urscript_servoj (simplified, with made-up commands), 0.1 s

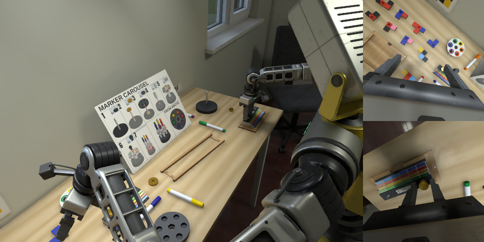R joints 76 72 -87 96 -96 80 -149, 427 -399 51, 0 0 -100, 11 99 0, 34. L joints 52 70 -31 99 -122 94 45, 491 478 222, 43 25 -87, 50 -87 0, 110. Torso joints 365. Base. Camera 46 621 732, 51 -66 -56, -80 -60 -3
right: servoj([1.3279, 1.2489, -1.5238, 1.6693, -1.6680, 1.3936, -2.6072])
right: rq_move(177)
left: servoj([0.9129, 1.2289, -0.5328, 1.7312, -2.1249, 1.6424, 0.7778])
left: rq_move(0)
set_torso([0.365])
set_base([0.000, 0.000, 0.0000])

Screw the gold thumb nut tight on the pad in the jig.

right: servoj([1.3271, 1.2489, -1.5229, 1.6689, -1.6681, 1.3936, -2.6259])
